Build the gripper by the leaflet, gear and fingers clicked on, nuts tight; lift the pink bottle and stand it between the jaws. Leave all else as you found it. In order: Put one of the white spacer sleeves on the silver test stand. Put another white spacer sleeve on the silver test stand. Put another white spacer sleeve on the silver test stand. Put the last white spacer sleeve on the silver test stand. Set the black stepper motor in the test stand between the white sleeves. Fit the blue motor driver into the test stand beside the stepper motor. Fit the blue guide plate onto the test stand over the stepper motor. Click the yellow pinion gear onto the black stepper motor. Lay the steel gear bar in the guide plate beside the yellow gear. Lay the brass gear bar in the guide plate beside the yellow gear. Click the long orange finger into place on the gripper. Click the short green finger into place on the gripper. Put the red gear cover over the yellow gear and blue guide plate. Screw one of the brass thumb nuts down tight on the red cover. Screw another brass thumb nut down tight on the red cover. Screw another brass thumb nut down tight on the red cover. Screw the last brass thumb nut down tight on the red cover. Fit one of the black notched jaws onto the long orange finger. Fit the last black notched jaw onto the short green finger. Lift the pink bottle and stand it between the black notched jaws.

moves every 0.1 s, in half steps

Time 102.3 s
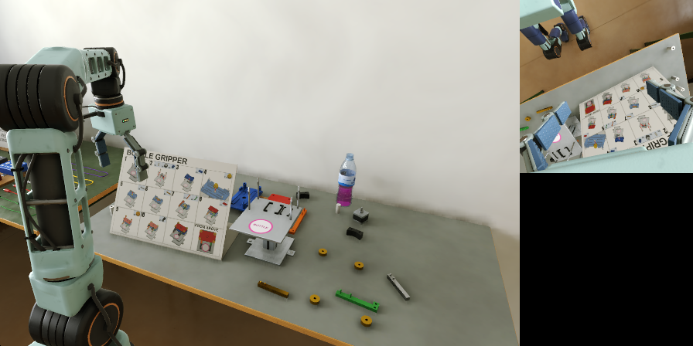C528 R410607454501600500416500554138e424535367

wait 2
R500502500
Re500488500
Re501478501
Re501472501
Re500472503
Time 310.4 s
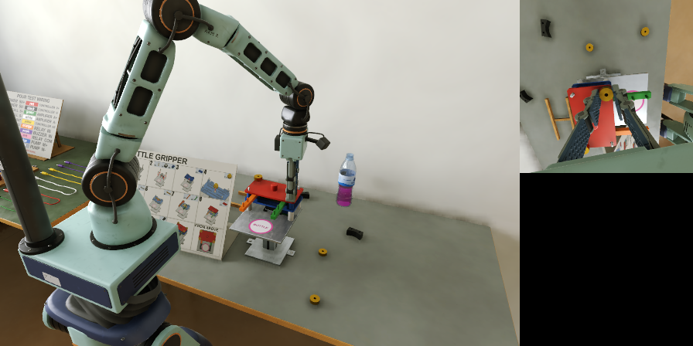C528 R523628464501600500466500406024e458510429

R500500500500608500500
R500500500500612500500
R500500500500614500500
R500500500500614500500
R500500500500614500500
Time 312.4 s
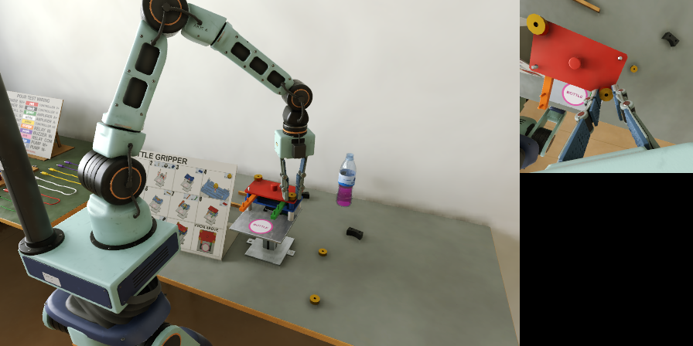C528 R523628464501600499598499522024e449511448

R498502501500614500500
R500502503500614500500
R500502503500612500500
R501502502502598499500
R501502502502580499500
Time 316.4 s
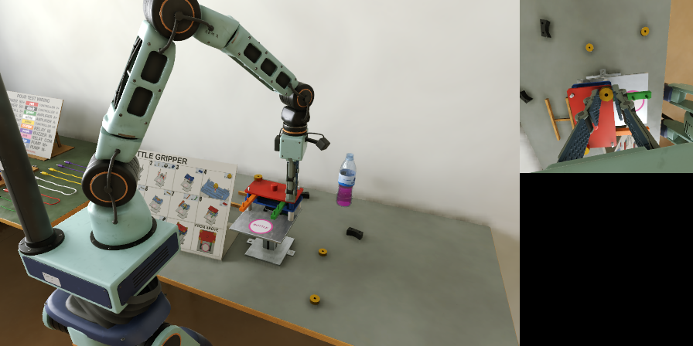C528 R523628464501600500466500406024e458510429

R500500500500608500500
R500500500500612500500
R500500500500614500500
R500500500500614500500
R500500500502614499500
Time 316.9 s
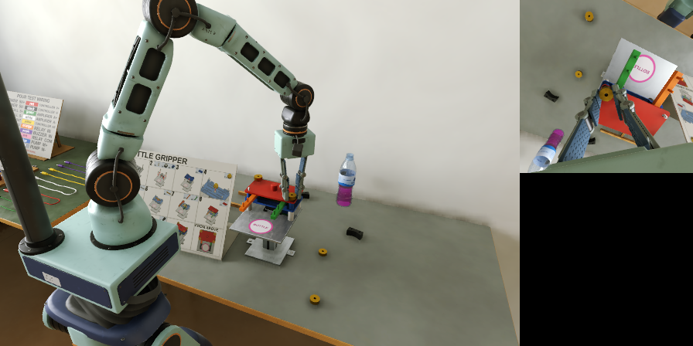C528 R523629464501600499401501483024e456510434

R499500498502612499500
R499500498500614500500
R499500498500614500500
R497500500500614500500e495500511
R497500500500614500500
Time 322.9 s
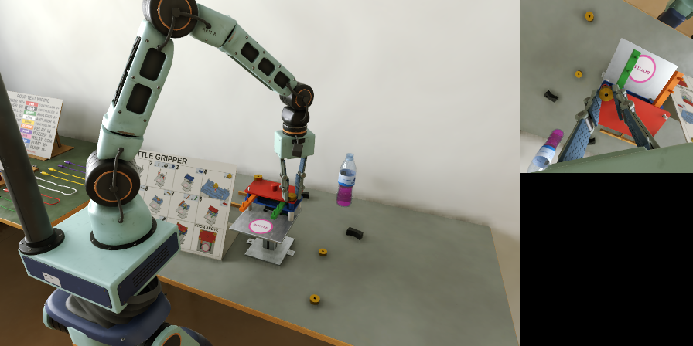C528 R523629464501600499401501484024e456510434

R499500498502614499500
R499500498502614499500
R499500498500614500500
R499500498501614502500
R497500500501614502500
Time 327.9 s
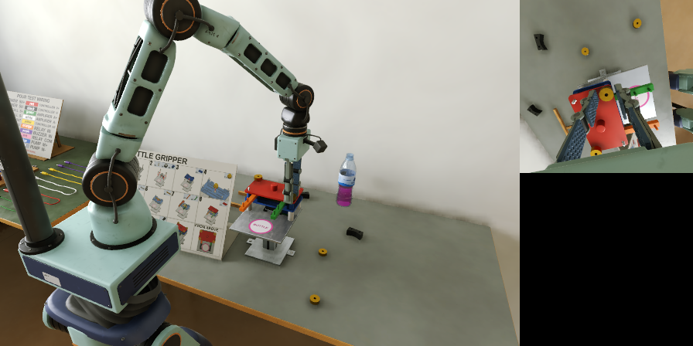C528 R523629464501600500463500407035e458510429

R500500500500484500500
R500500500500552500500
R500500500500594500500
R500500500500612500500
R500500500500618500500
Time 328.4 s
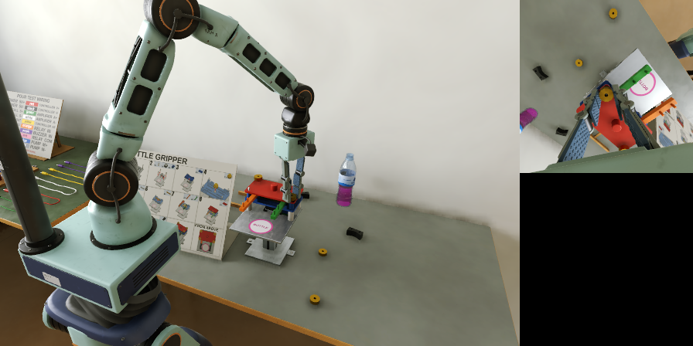C528 R523629464501600500416501446025e457510432

R500500500500618500500
R500500500500620500500
R500500500500618500500
R500500500500618500500
R497500500502618499500
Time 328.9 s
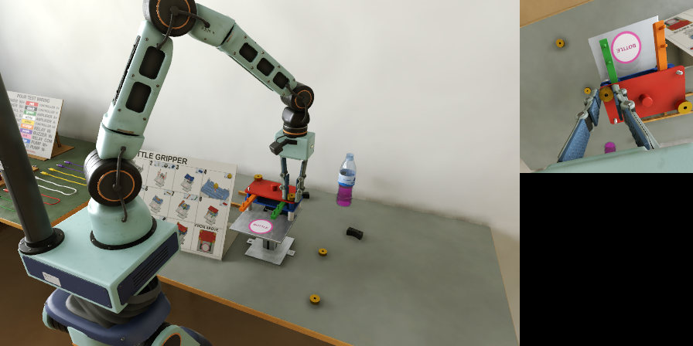C528 R523629464501600499409501542025e455510437

R497500500502618499500
R498500501500618500500
R498500501501616502500
R498500501501620502500e497502512
R498500501501618502500
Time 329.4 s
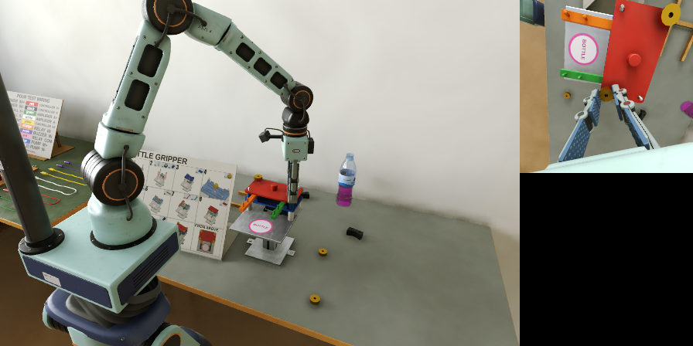C528 R523629464501600499509501600025e453510441

R498500501501618502500
R498500501500618500500
R498500501500618500500
R498500501502620499500
R498500501502614499500
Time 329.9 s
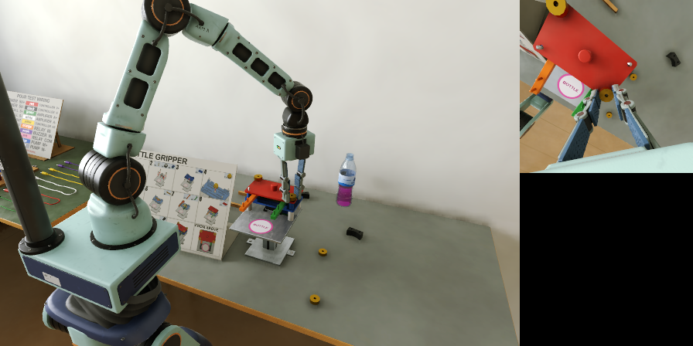C528 R523629464501600500588499548026e451511447

R500500500500490500500
hold
hold
hold
hold
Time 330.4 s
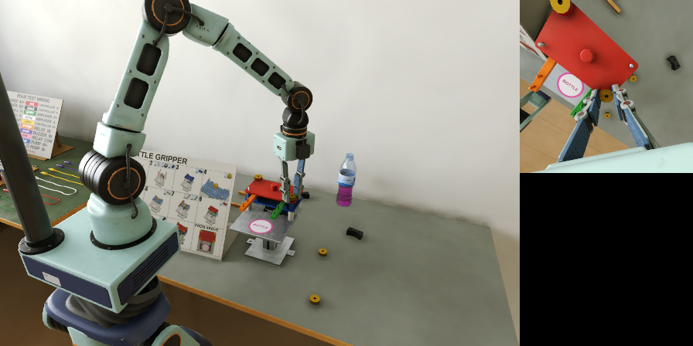C528 R523629464501600500586499551025e451511446

R500498497500526500500
R500498497500552500500
R500498500500562500500
R498498501500558500500
R500498500500550500500
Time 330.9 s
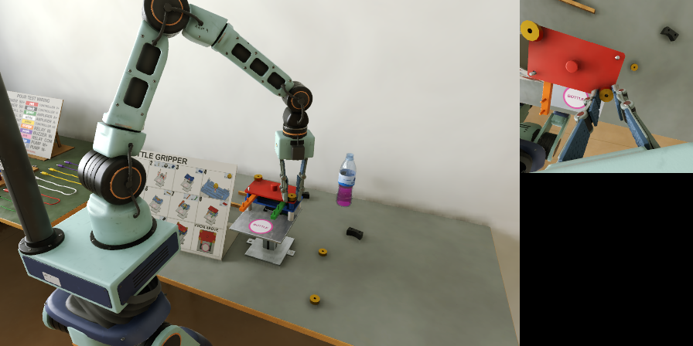C528 R523629464501600500600499509025e450512449

R500500500500542500500
R500498500500524500500
hold
hold
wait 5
R500496500500502500511
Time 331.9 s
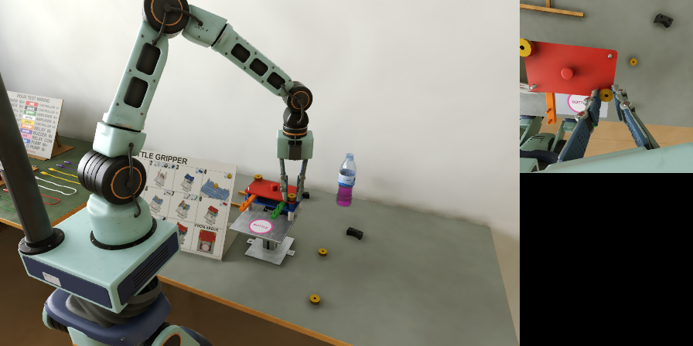C528 R523629464501600500600499495024e450512450

hold
hold
hold
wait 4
R500502500
hold
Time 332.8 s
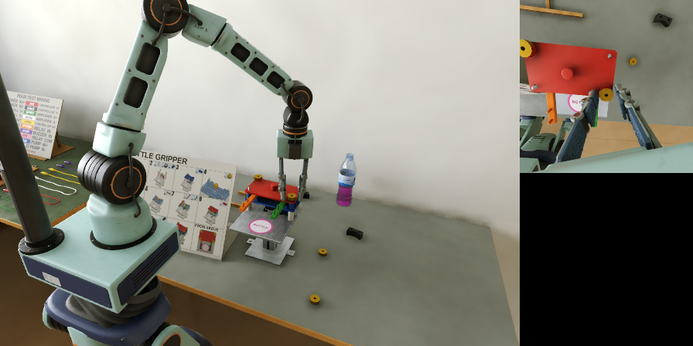C528 R523629464501600500600499494035e449512450

R500502500
hold
hold
R500480500500498500500
R501464494500492500511
R510468466500470500500
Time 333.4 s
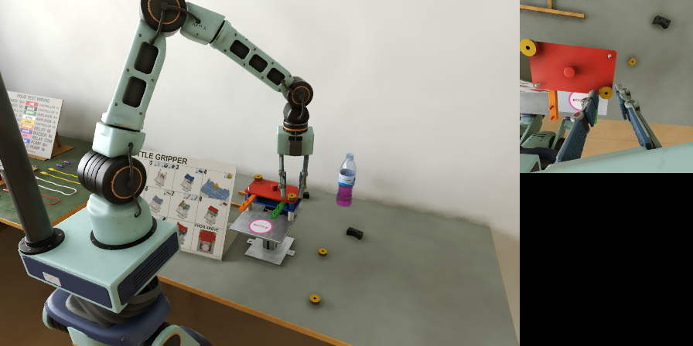C528 R523625464501600500600499497035e448511449

R519490434500444500500
R526526417500424500500
R527556411500412500500
R526570417500404500500
R525572422502404499500
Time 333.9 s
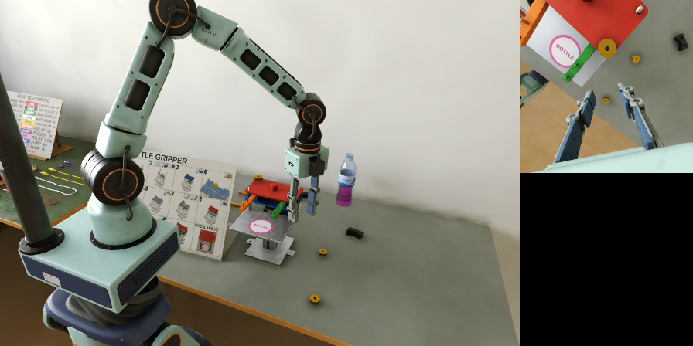C528 R529634443500600500578500562046e458512441

R522574428500404497500
R520576429499404498500
R520582432499404498500
R521590433499406498500
R517594448499418498500
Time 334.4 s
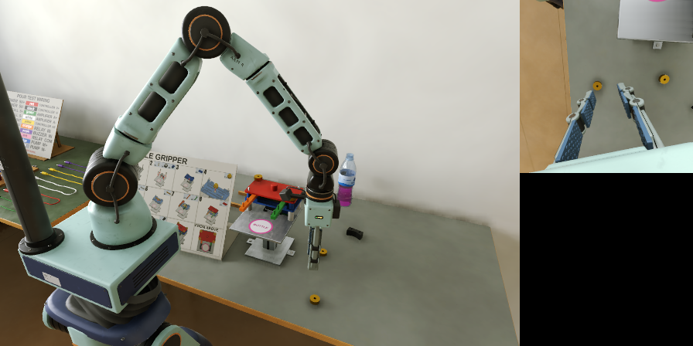C528 R535656424500600500501500600046e476521430

R512592462499432498500
R508574480502458499500
R503552493502482499500
R499526498
R498508501499500498500
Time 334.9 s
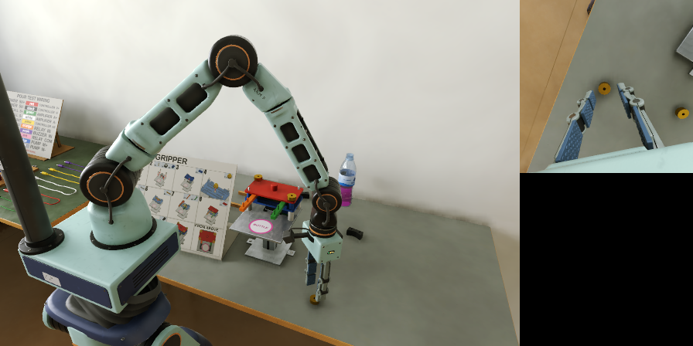C528 R537673419500600501467499594046e487531423

hold
hold
R502516496
R503534493500498500500
R501538494
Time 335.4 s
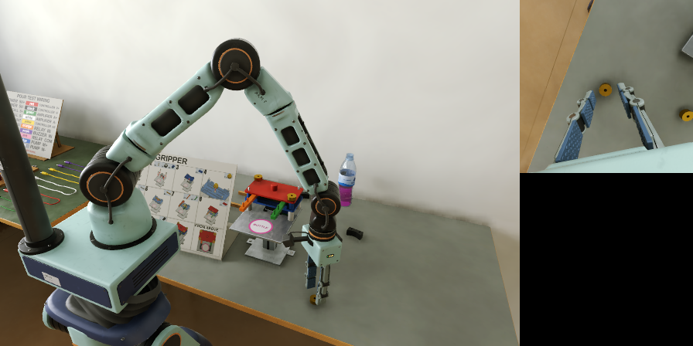C528 R537676418500600500467500594046e489533423

R500532497
R500518500
hold
hold
R500500500500500500468
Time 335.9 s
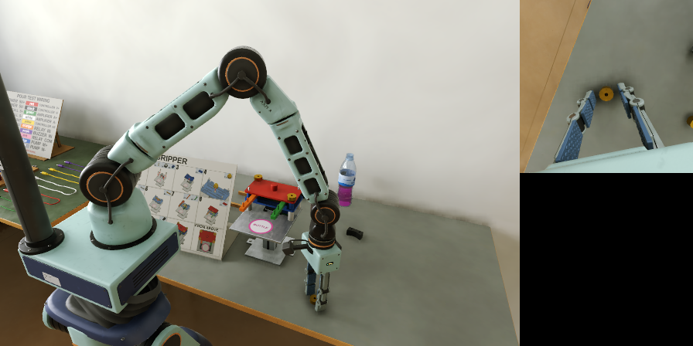C528 R537681418500600500466500594046e491536423

hold
hold
hold
hold
hold
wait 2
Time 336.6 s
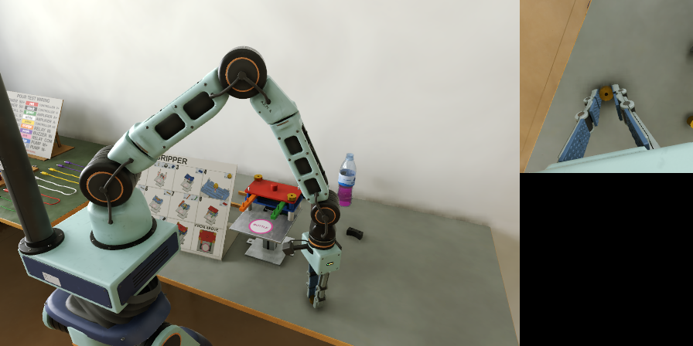C528 R537681418500600500466500594024e491536423

R500482500
R502462506500494500500
R510442525500476500500
R517428544500456500500
R524416557500438500500
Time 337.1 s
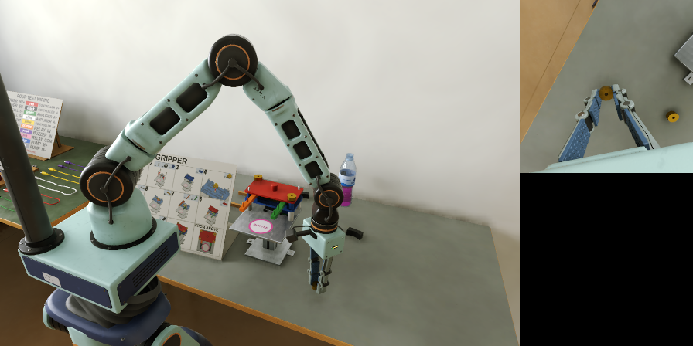C528 R539670423501600500451500587024e485530424

R524408561500424500500
R523410560500418500500
R523412560500414500500
R519416560500412500500
R516418563500412500500
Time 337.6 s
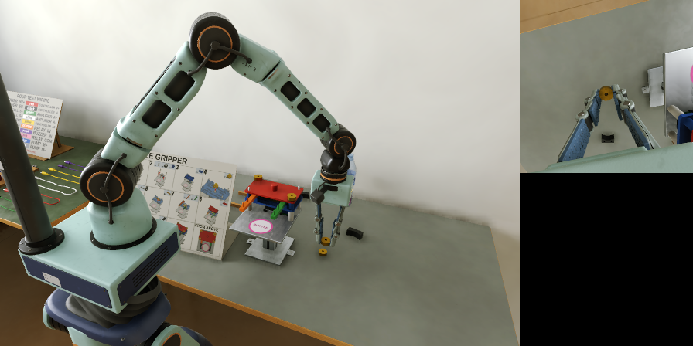C528 R545648438501600500406501535024e477522424

R508422566501412502500
R499424570501412502500
R486432577500410500500
R474438580500412500500
R457450588500414500500
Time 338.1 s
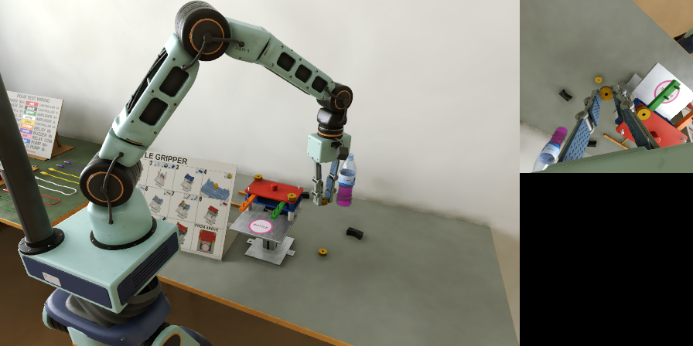C528 R544627457500600499411500454024e472518425

R446462589500420500500
R440476585500430500500
R446490576501444502500
R465510547501464502500
R484526522501484502500
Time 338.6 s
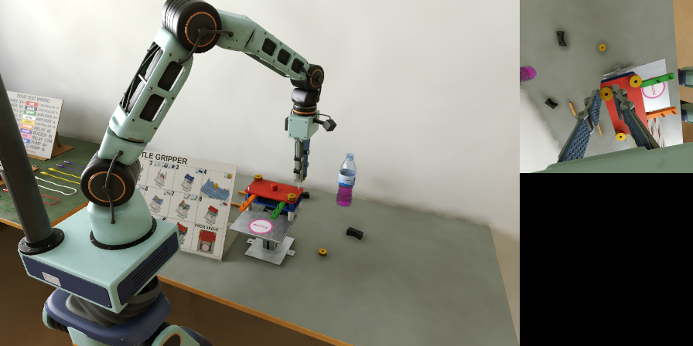C528 R530621479501600499458499409024e467515430

R495520506
hold
R500500500
hold
hold
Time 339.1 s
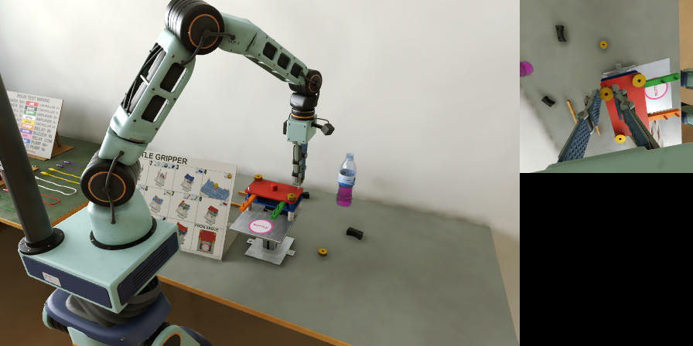C528 R529624480500600499460499408024e468516430

hold
R502502499
R502506499
R502510499
R502510499
R502510499
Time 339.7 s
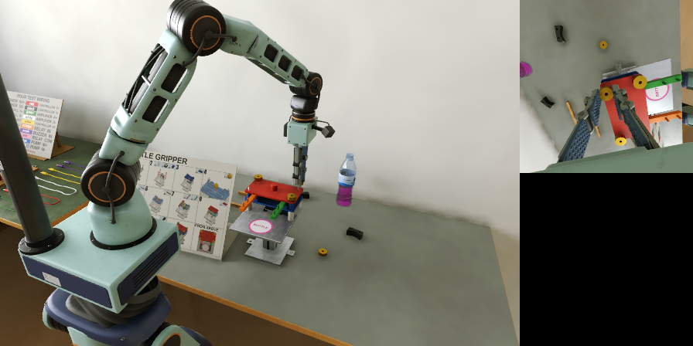C528 R530625480500600499460499408024e469516430

R500510500502500499500
R500512500
R500510500
R500508500
hold
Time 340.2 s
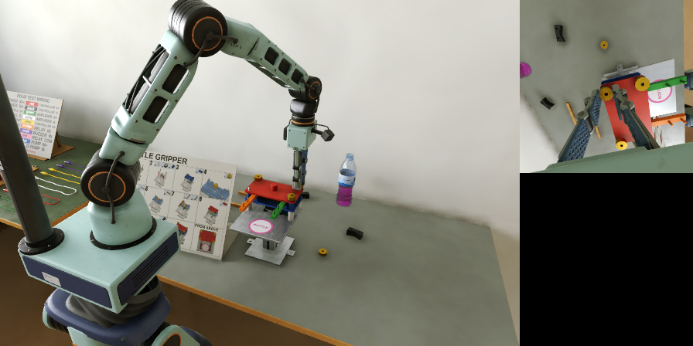C528 R530628480501600500460500408024e469517430

hold
R500504500500532500500
R500506500500568500500
R500506500498592501500e493498515
R500506500498606501500
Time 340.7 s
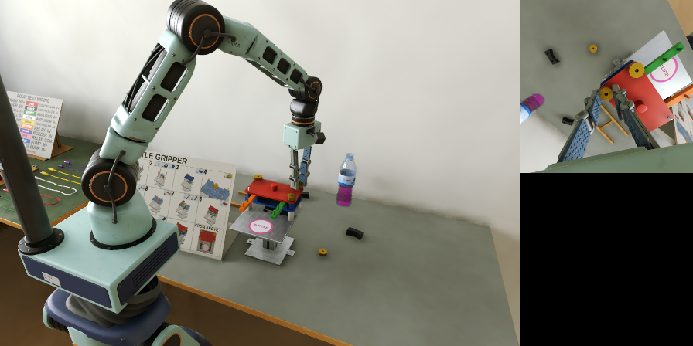C528 R530628480501600500420500440024e468516432

R499506498500614500500
R499506498500614500500
R499506498498614501500
R499506498498614501500
R499506498501614502500
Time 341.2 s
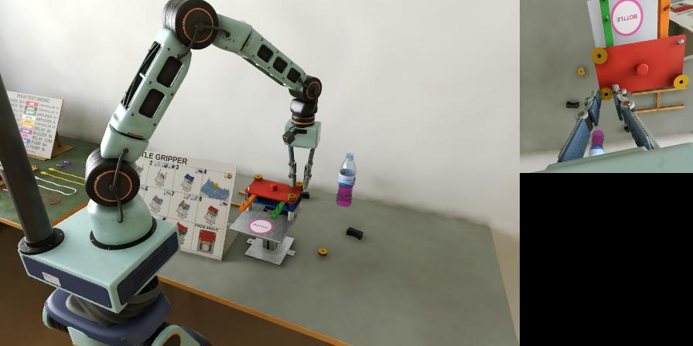C528 R530628480501600500409501540024e465515438

R499506498501614502500
R497506500500614503500
R497506500500614503500
R497506500500614503500
R497506500500614503500
